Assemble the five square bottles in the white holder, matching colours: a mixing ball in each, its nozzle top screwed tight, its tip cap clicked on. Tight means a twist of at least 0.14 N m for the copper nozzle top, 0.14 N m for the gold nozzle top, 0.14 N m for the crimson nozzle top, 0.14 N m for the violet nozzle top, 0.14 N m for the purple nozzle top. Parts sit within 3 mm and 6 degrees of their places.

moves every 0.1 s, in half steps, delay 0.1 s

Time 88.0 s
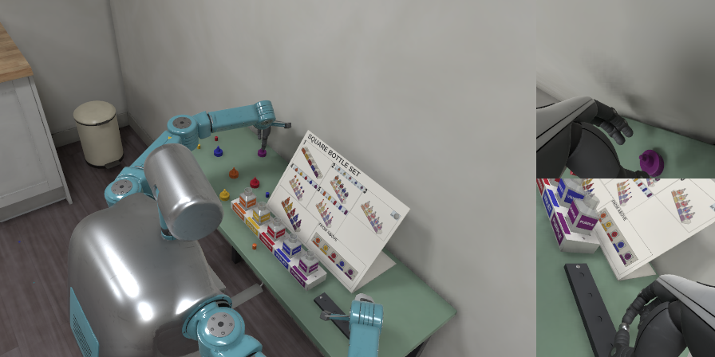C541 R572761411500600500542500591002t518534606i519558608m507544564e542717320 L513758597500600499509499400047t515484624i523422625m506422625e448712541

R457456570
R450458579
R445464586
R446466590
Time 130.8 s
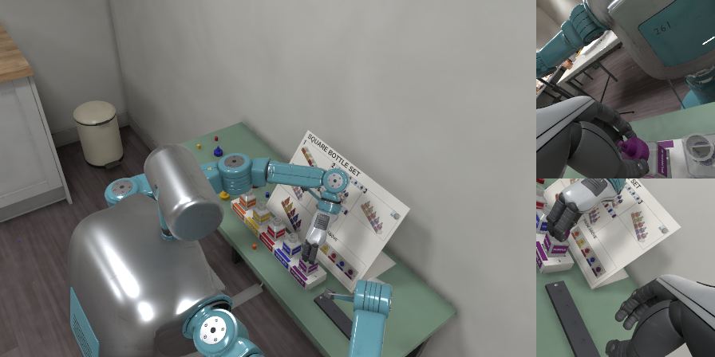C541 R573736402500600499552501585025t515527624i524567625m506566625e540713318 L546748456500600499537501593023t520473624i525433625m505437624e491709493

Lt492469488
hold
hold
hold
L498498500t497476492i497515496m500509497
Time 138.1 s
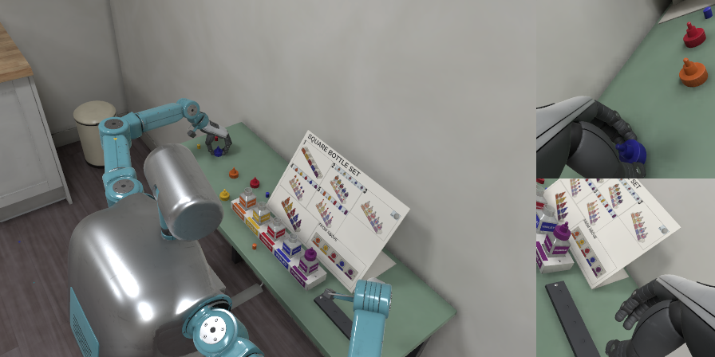C541 R572735402500600499552501585025t515527624i524567625m506566625e540713317 L471770595499600500404499473025t515473624i524434626m506433625e395718543

L501470496500494500500
L509456482500486500500
L517448467500476500500
L528448447500470500500
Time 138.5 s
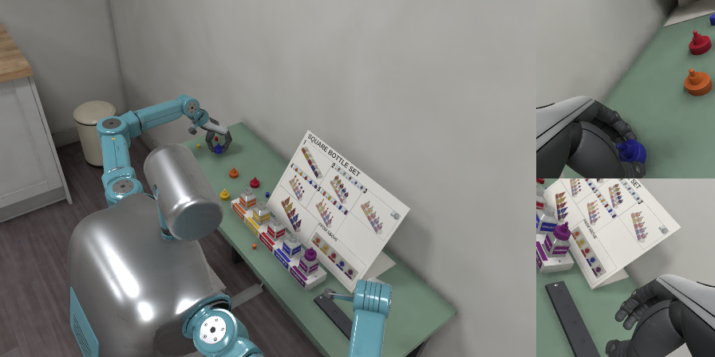C541 R572735402500600499552501585025t515527624i524567625m506566625e540713317 L471765593499600500405499468024t515473624i524434625m506433625e393717543

L535454429500464500500t503475492i498515496m499512496
L544460420500462500500t503476492i498514496m499511496
L545464416500462500500t502477492m500511496
L545470414498462500500t502478493i498513496m500510496e526482510
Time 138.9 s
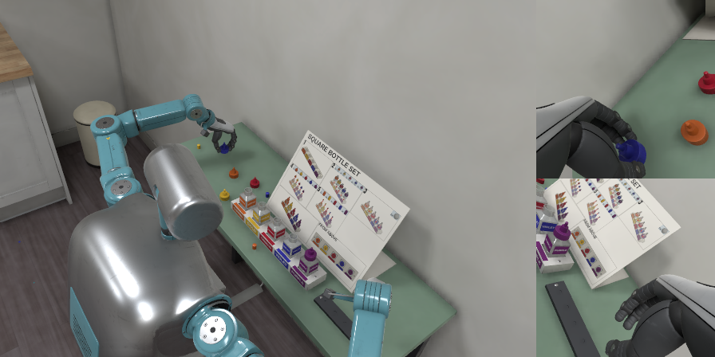C541 R572735402500600499552501585025t515527624i524567625m506566625e540713317 L478754580499600500416500446024t515473624i524434626m505433625e391715542

L545472414498462498500t502479494m500509497e541476514
L546476411498462500500t502480494i498512496e555474515
L546478411498462500500e576474516
L548478411500462500500i498511497e583466513
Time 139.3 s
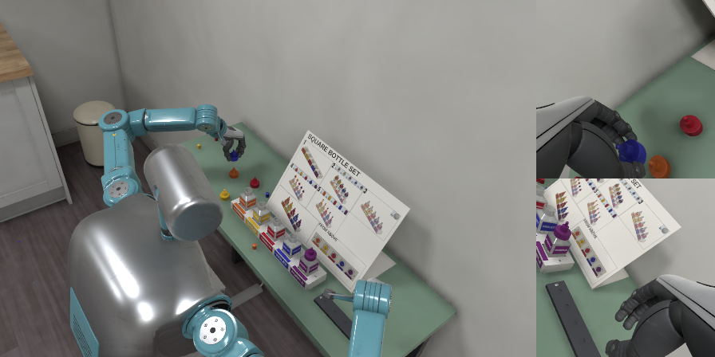C541 R572736402500600499552501585025t515527624i524567625m506566625e540714318 L488748561499600500434500425025t515473624i524434626m506433625e399711544

L546482409500462500500
L546482409498462500500t503478493i498512496m500510496
L546486409498462500500
L550484409500462500500e618450478
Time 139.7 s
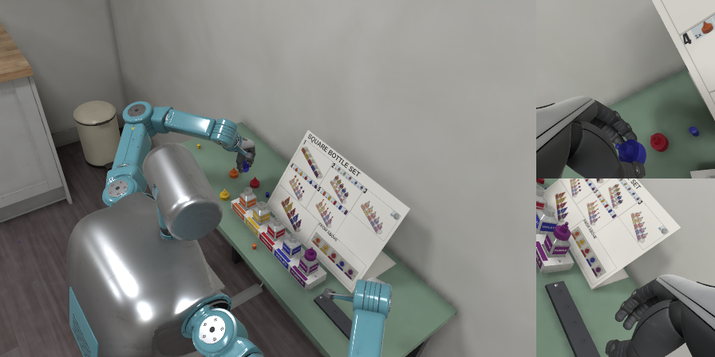C541 R572735402500600499552501585025t515527624i524567625m506566625e540713317 L498744542500600500458500409025t515473624i524434626m506433625e419704546

Re504504501 L548486409500462500500t503476492i498514496m500511496e615430459
L546486409500462500500t503475492e608420442
L546486409498462500500i497514496e601420426
L546488409498462500500e595422411
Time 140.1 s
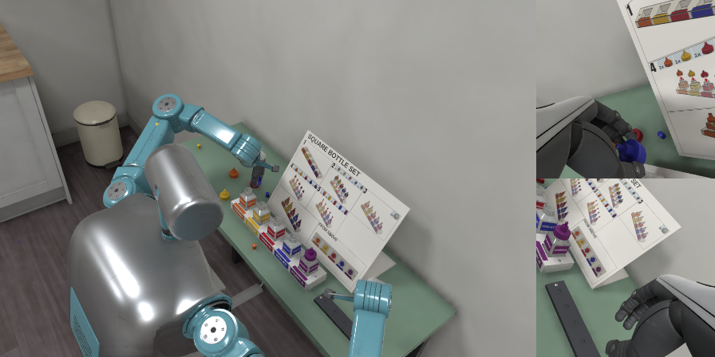C541 R572736402500600499552501585025t515527624i524567625m506566625e540713318 L508741522500600500484500401024t515473624i525434625m506433625e444691538

L548490411500462500500t503476492e589432400
L548490411500462500500t503477493i498513496e582450397
L546490409500462500500e576468396
L546494409500462500500e572488399
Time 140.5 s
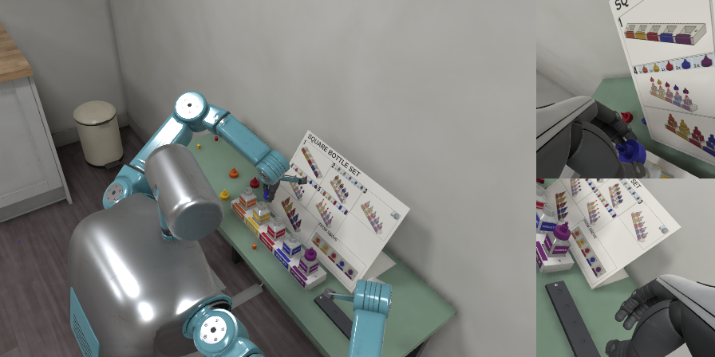C541 R572736402500600499552501585025t515527624i524567625m506566625e540713318 L518739503500600500513500401025t515473624i524434626m506433625e463676518

L548498409500464498500t503478493m500510497e573520415
L546500411500464498500e572552433
L541506418500466500500e567550424
L535514431500470500500e544532424
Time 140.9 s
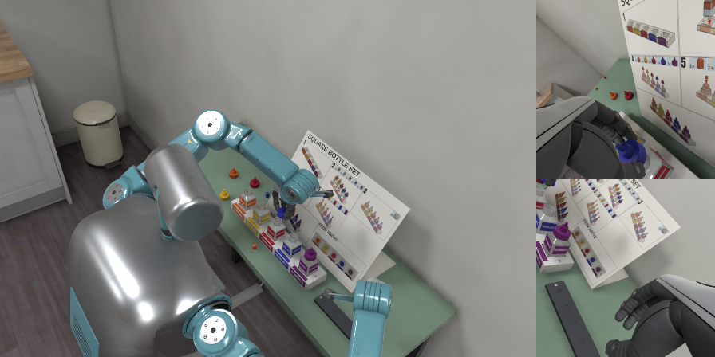C541 R572735402500600499552501585025t515527624i524567625m506566625e540713318 L528738483500600500540500408025t515473624i525434626m506433625e479680499

L527518445500474498500t504479493i497512496m500509496e531520430
L517522469498482498500t504479494
L508522489500492500500
L502516498500498500500t503477493i498513496m500510497
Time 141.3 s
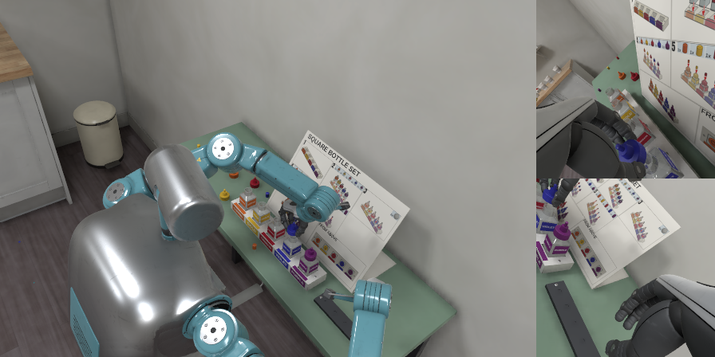C541 R572735402500600499552501585025t515527624i524567625m506566625e540713318 L534741472500600500557500418025t516474624i524434625m506433625e486686485

Lt502475492i498514496
hold
Lm500510496
Lt502477493
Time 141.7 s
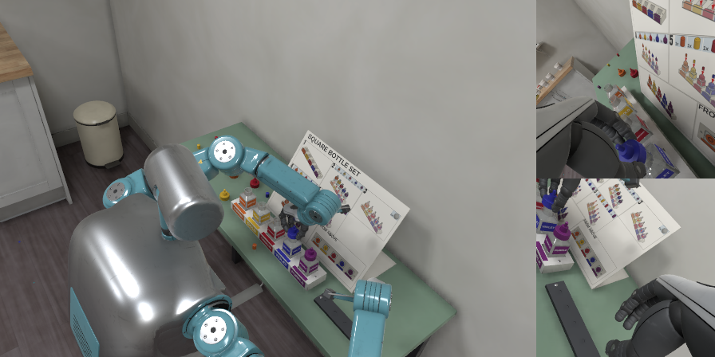C541 R572735402500600499552501585025t515527624i524567625m506566625e540714318 L534743471500600500558500418025t515473624i524434626m506433625e487687485

hold
L502502502
L502506502t502478493i498513496m500509496
L502510500
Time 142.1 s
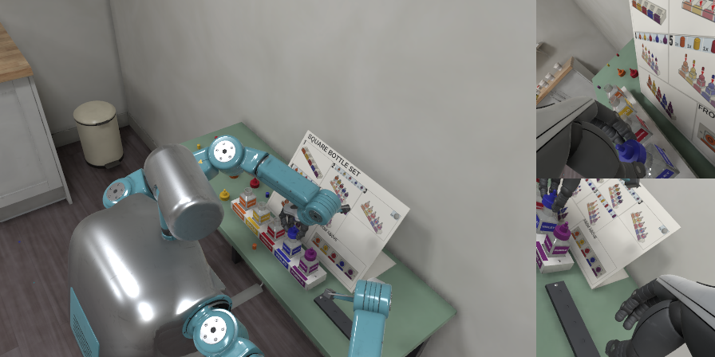C541 R572735402500600499552501585025t515527624i524567625m506566625e540714318 L535744472500600500558500418025t515474624i524434626m506433625e487687485

L500510500m500509497
L500510500t503478493e503510506
L500510500t503477493e505512505
L500510500
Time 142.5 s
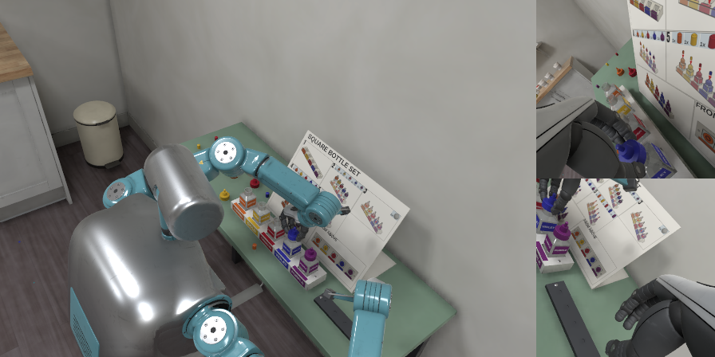C541 R572735402500600499552501585025t515527624i524567625m506566625e540713318 L535746471500600500558500418025t515474624i524434626m506433625e488688485

L500506500
hold
hold
L500500500500522500500e498502514
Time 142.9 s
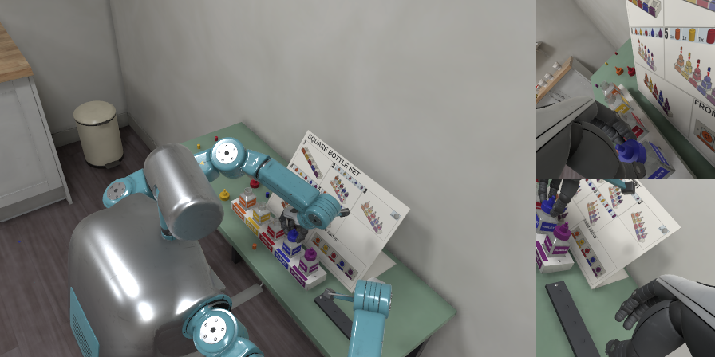C541 R572735402500600499552501585025t515527624i524567625m506566625e540713318 L535747472500600500558500418025t515473624i524434626m506433625e488689486

L500500500500546500500e495504531
L500502500500574500500
L500502500500594500500t502478493e478492560
L500500500498602500500e476504573
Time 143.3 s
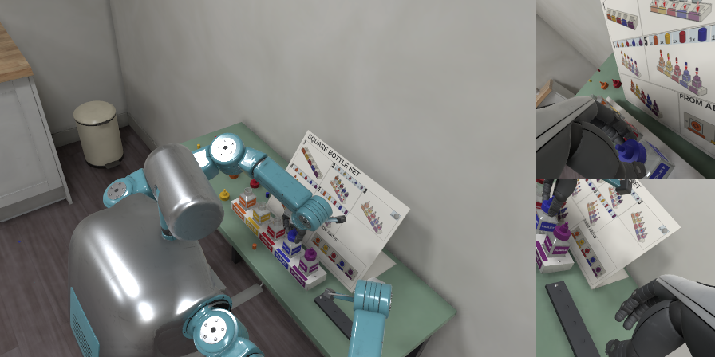C541 R572735402500600499552501585025t515527624i524567625m506566625e540713318 L535747472500600500529500404025t515473624i524434626m506433625e486689491

L502500500498604500500e466496575
L502502500500604500500e458482566
L500502498500604500500
L498502498500604500500
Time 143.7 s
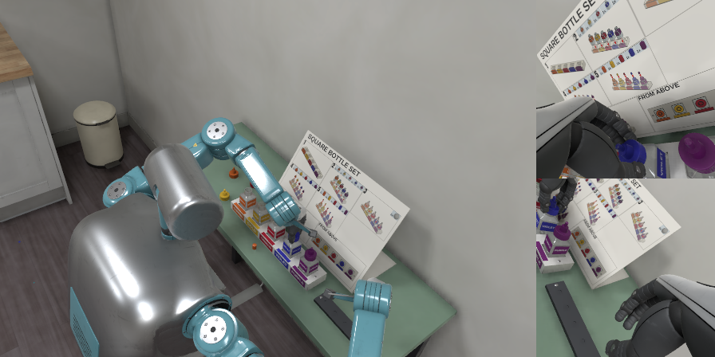C541 R572736402500600499552501585025t515527624i524567625m506566625e540713317 L535747472500600500455500411025t515474624i524434626m506433625e479687506

L498502500498604500500
L500502500498604502500
L500502500500604502500
L500502500500602500500
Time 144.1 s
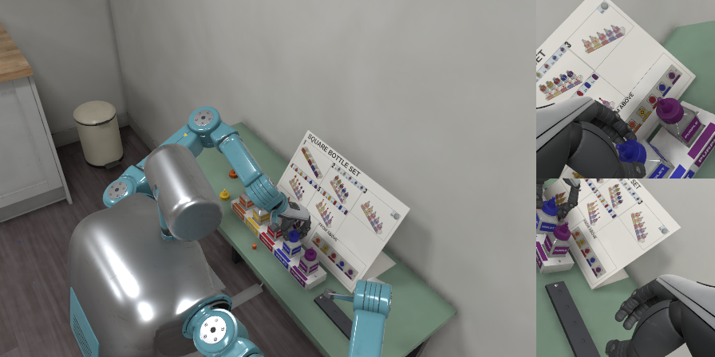C541 R572735402500600500552501585025t515527624i524567625m506566625e540713317 L535747471499600500403499477025t515474624i524434626m506433625e466694526

L500502500498600500500
L500502502498598500500
L500502502500596500500e494542515
L500502500500594500500e512536500
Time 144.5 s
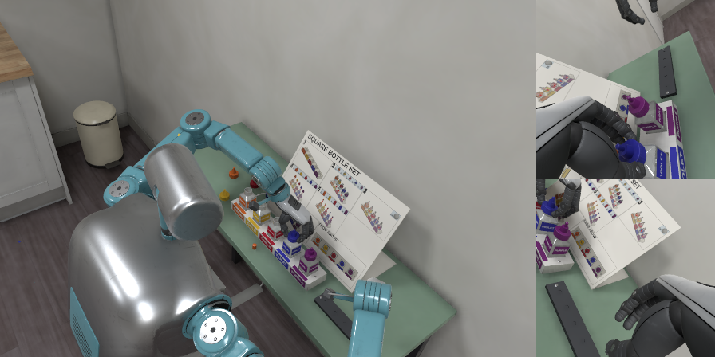C541 R572735402500600499552501585025t515527624i524567625m506566625e540713317 L534747471499600500409499540025t515474624i524434626m506433625e461701532

L502502498500596500500
L502502500500598500500
L500502500500602500500e556532456
L500502500500606500500
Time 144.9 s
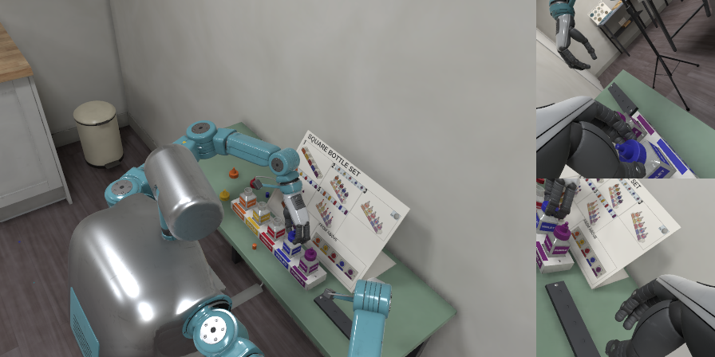C541 R572735402500600499552501585025t515527624i524567625m506566625e540714318 L535747471500600501456499590025t515474624i524434626m506433625e467710530

L500502498500606500500
L500502498502606500500
L500502498502606500500e567478402
L498502498502598500500e553460406
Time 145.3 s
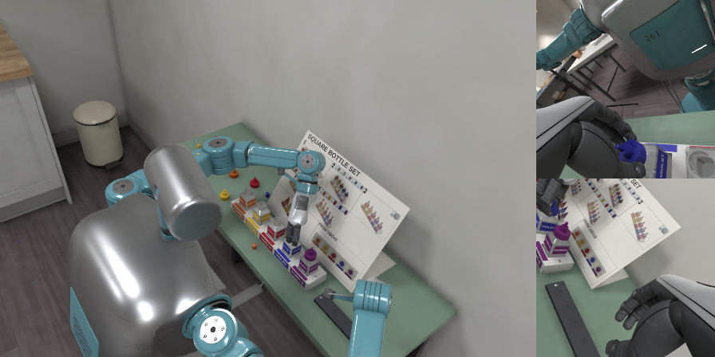C541 R572736402500600499552501585025t515527624i524567625m506566625e540713318 L535747471501600499531501595025t515474624i524434626m506433625e481713515

L498502500504584499500e541460414
L500502502504558499500
L500500500504528501500e510486464
hold
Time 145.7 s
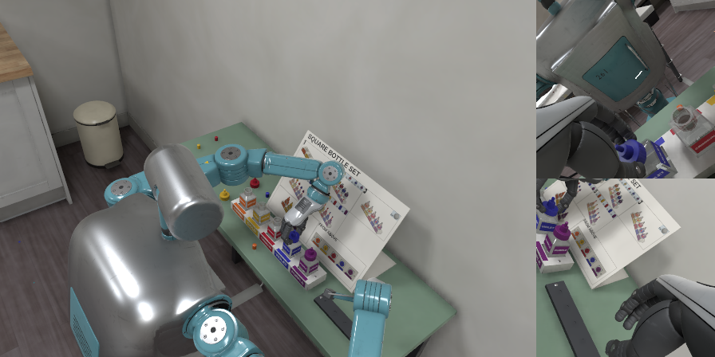C541 R572735402500600499552501585025t515527624i524567625m506566625e540713318 L535747471501600498579500561025t515474624i524434626m506433625e489707499

hold
hold
Lt501488497i499506498m500505498
L500502500500496500500t501500500i500501500m500501500
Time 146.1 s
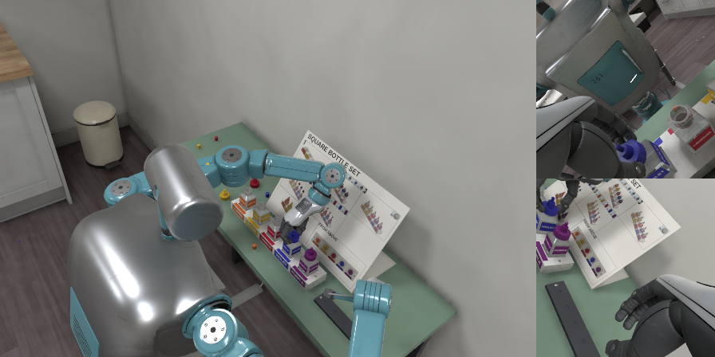C541 R572735402500600499552501585025t515527624i524567625m506566625e540713318 L534747471500600500581500559025t515474624i524434626m506433625e489706497

L500502500500490500500t500501500i500499500m500499500
L500500502500480500500t500501500i500498500m500498500
L500502502500446500500t500501500i500498500m500497500
L500502500500412500500t500502500i500497500m500497500e453496593
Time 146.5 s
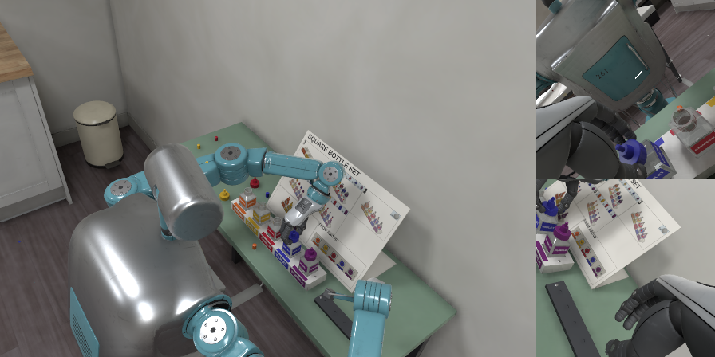C541 R572736402500600499552501585025t515527624i524567625m506566625e540713318 L535747471500600500573499568029t515476624i524432626m506431625e489706499

L498500502500394500500t500507500i499491500m500493500
L498498502500390500500e423486600
L500498500498388498500t500504500i500495500
L500498500498390498500i500499500m500499500e422462568
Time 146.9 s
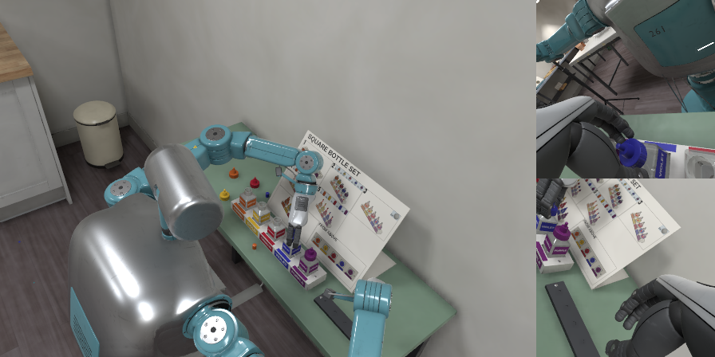C541 R572735402500600500552500585025t515527624i524567625m506566625e540713317 L535748472500600502495498600044t515482624i524423626m506424625e472703523

L500500500498392500500
Re500500500 L500498500498394500500e438420518
L500498500498404498500
L500498500500414498500e465388461
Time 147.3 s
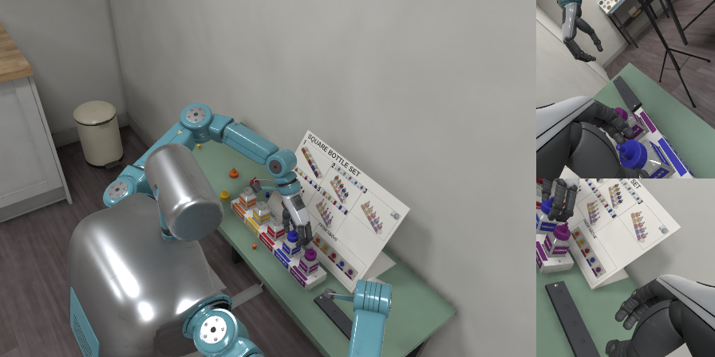C541 R572735402500600499552501585025t515527624i524567625m506566625e540713318 L535748472499600501433499574044t515483624i524423626m506424625e462693529

L500500500500418498500
L500498500500422498500e487378399
L498498500500426500500e496406399
L498500502500422500500e506450426
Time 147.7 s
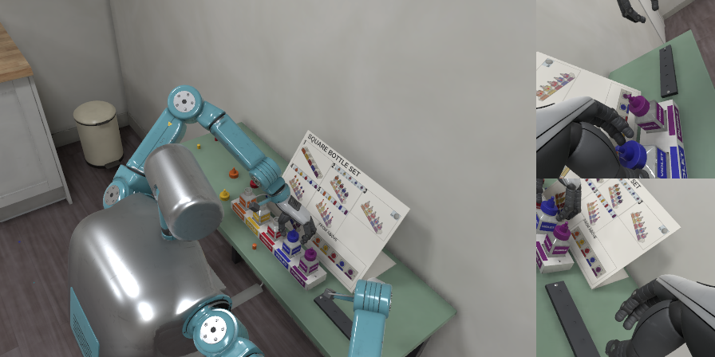C541 R572735402500600499552501585025t515527624i524567625m506566625e540713318 L534748471500600501403499525044t515483624i524423626m506424625e457669515

L500502502500410500500e521490458
L504500499500400498500e540516475
L502498500500392498500e558536482
L502498500500390498500e567544475
